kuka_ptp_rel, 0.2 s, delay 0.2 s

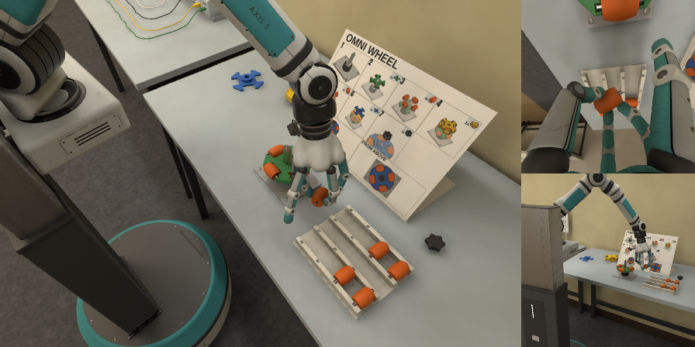R joints 51 38 102 -27 34 43, 376 -483 124, -10 -27 -96, 33 -92 23, 29, tips 0 -22 146, 94 -30 143, 13 19 146, -13 19 146, -94 -31 143. Torso joints 732. Base. Camera 16 -723 711, 40 49 -77, 73 -68 -5

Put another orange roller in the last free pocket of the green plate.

PTP_REL {A1 -5.34, A2 3.54, A3 -7.10, A4 3.20, A5 12.51, A6 -14.44}
GRIP(14.7)
SET_index({index_x -1.6, index_y 0.8, index_z 0.7})
SET_ring({ring_x -0.4, ring_y -1.0, ring_z -0.3})
